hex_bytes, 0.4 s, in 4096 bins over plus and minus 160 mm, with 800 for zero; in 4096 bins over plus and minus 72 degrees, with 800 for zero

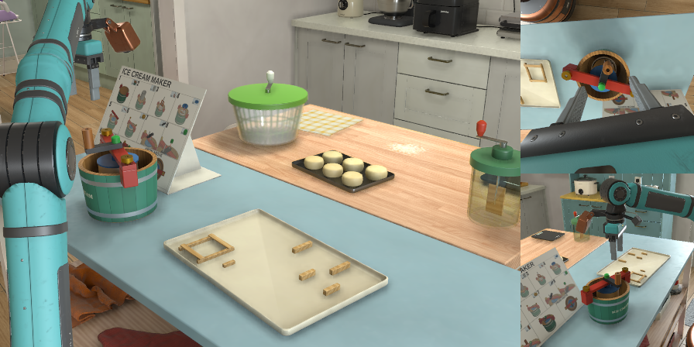R -414 381 1432, -1 100 -2, -81 0 59, 70. Camera 691, 0 38 92, 100 1 0

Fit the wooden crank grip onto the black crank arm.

7FE7F27CF8008008005C2
